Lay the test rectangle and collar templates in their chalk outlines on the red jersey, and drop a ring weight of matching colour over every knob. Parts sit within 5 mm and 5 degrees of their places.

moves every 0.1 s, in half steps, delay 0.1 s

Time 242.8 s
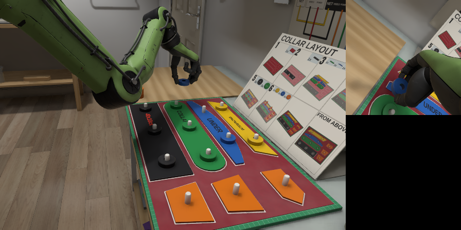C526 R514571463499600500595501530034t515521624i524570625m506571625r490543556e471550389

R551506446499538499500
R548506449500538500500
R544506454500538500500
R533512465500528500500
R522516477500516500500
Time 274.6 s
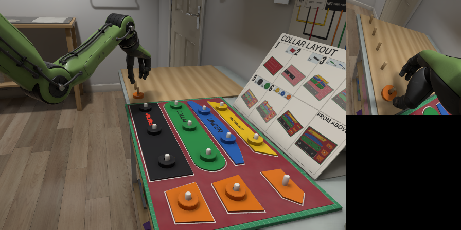C526 R470575478500600500546500589048t515515624i524578625m507578625r490540566e427552396

hold
hold
R497516505500498500500
R497532510
R498542508
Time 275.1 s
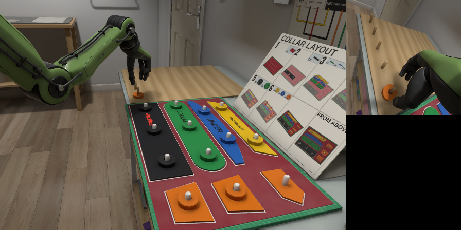C526 R470577478500600500546500589048t515515624i524578625m507578625r490540566e427552396

R498544503
R497546501
R498544499
R500534500
R502524501
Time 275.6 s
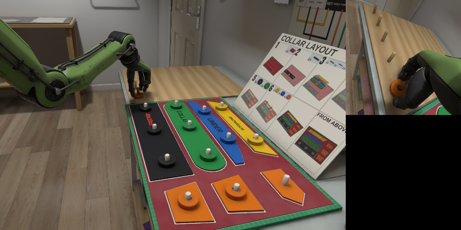C526 R470589479500600500545500589048t515515624i524578625m507578625r490540566e425553394

R500512500
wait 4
R499502502
hold
hold
Rt500504500i499496500m500496500
Rt500505500i499495500m500495500
Rt500505500m500495500
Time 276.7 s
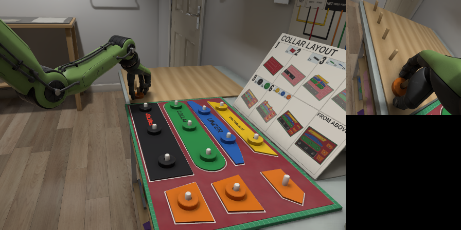C526 R470591479500600500545500589047t515516624i524577625m506578625r490540566e425553394

Rt500505500i500496500m500495500
Rt500505500i500496500m500495500
Ri500496500m500495500
Rt500500499i500496500m500500499
Rt500504499i500499500m500498499
Rt501509499i500498500m500497499r500500499
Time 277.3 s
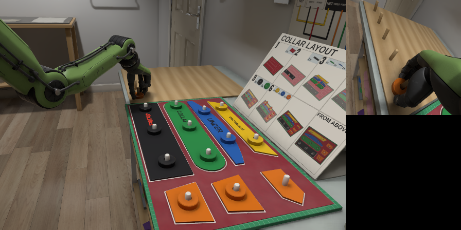C526 R470591479500600500545500589036t515519625i524570625m506571626r490540566e425553394

Rt501513498i500497499m500494499r500500497
R500498500t501513498i499496499
R500480500t501513498i499494499m500493499r500500497
R500454500i499494499m500493498r500500497
R502420501
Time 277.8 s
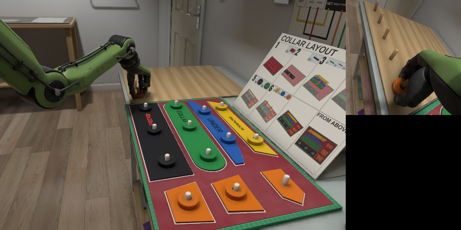C526 R470590479500600500545500589035t515521624i524570625m507571626r490540563e425553394

R505402496r500500497
R525418468500512500500
R551450437500526500500r500501497
R564476417499534502500
R569488413500538500500
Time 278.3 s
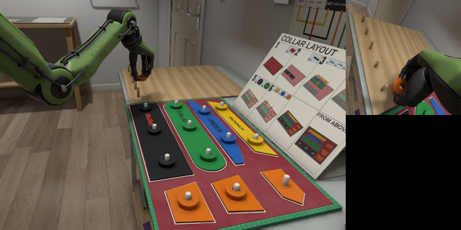C526 R475571473500600500553500585034t515521625i524570625m507570626r490540559e430552393

R568496415500538500500r500501498
R566498418498538499500
R565498420498538499500
R564498422500540500500r500501499
R560498424500540500500
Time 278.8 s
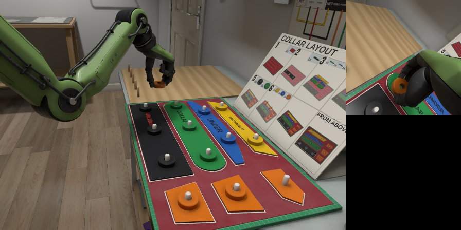C526 R493569450500600500579500561034t515521625i524570625m507570626r490542556e442554378

R559500426500538500500
R558500427498538499500
R556498428497538501500
R554498432499538502500
R553500433500540500500
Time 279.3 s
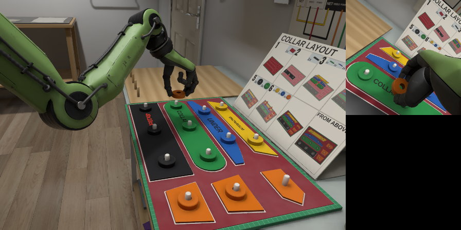C526 R508569431500600500596500528034t515521625i524570625m507570626r490543555e452552365

R552500435500538500500
R549500436498538499500
R549500436500538500500
R548500438500540500500
R547500439500538500500
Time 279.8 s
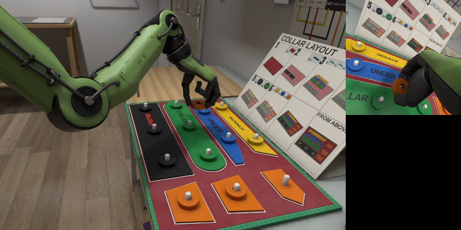C526 R522570414500600500600501492034t515521625i524570625m507570626r490543555e460547356

R547500439498538499500
R546502441500538500500
R546502441500538500500
R545502438498538499500
R547500435498540499500
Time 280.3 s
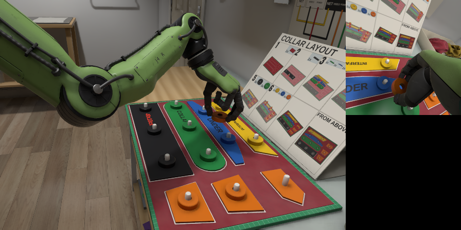C526 R535571398500600501590501457034t515521625i524570625m507570626r490543555e466541353

R552502431500540500500
R556504428500538500500
R561506422498534499500
R565506415498530499500
R569506413498520499500
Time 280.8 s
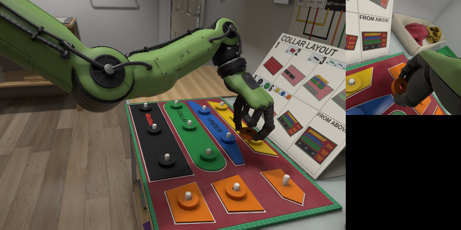C526 R550572380499600500570501429034t515521625i524570625m507570626r490543555e473533352

R565506415498510499500
R549514436499502497500
R529518462499496497500
R512512484
R503504495
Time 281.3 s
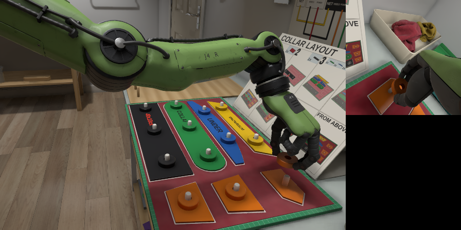C526 R564576361500600500563500422034t515521625i524570625m507570626r490543555e479524352

R500500500500498500500
Rt500512498
hold
R499500502
R501508503500496500500
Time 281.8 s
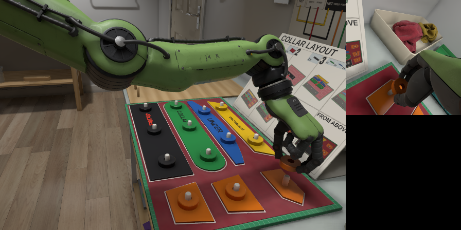C526 R565576360500600500564500423034t515521625i524570625m507570626r490543555e479523352

R503518502498490499500
R503528502498488499500
R502534501500488500500
R501536503500488500500
R499534502500490500500
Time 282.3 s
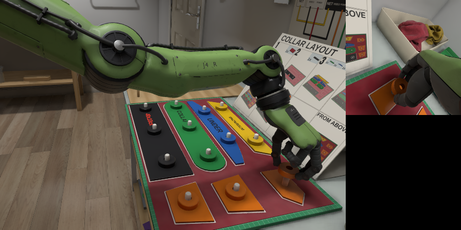C526 R565582361500600499570500429034t515521625i524570625m507570625r490543555e478525352

R500528500500492500500
R500520500500494500500
R500510500
hold
hold
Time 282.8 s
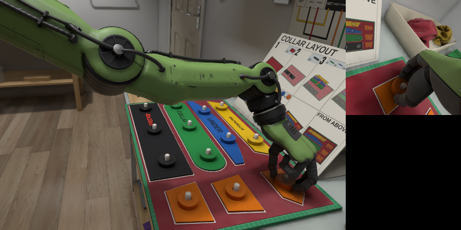C526 R565589361500600499575500434034t515521625i524570625m507570625r490543555e477526353

hold
hold
hold
R500496500
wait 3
R500500500t500506499i500497499m500497499
Rt499500500i500499500m500499500
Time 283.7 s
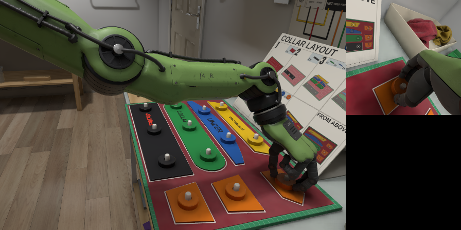C526 R565589361500600499575500433034t515521625i524570625m507570625r490543555e477526353

Rt500498500i500502500m500502500
Rt500498500i500503500m500503500
Rt500497500i500504500m500504500
Rt500493500i500509500m500508500r500499503
Rt500486500i500516500m500515500r500499505
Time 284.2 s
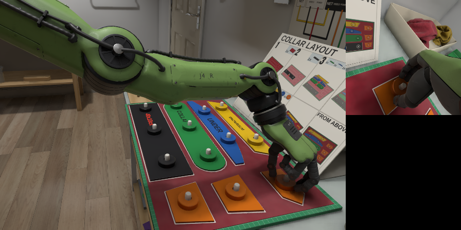C526 R565589361500600499575500433042t515517625i524573625m507574626r490543555e477526353

Rt500483500i500519500m500519500r500499506
Ri500514500r500499506
Rr500499505
Rr500499504
hold
